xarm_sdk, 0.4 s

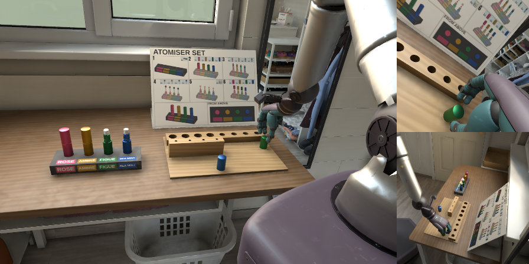R 540 -263 60, 4 -1 -100, 94 -34 4, 37, tips 15 20 124, 24 73 125, 6 73 125, -10 40 66, -22 40 59. Camera -31 339 479, 76 -45 -47, -48 -87 7
arm.set_servo_cartesian([540.3, -263.5, 59.9, 177.5, -0.2, 70.2])
arm.set_gripper_position(331)
arm.move_thumb(14.9, 20.4, 124.0)
arm.move_index(23.7, 72.7, 125.2)
arm.move_middle(6.3, 72.8, 125.1)
arm.move_ring(-9.5, 40.0, 65.7)
arm.move_little(-21.7, 39.5, 59.4)

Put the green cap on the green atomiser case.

arm.set_servo_cartesian([539.8, -264.4, 43.5, 177.4, -0.1, 70.1])
arm.set_gripper_position(332)
arm.move_thumb(15.1, 20.4, 124.0)
arm.move_index(23.7, 72.5, 125.2)
arm.move_middle(6.3, 73.3, 124.8)
arm.move_ring(-9.6, 39.9, 65.0)
arm.move_little(-21.6, 39.5, 59.4)
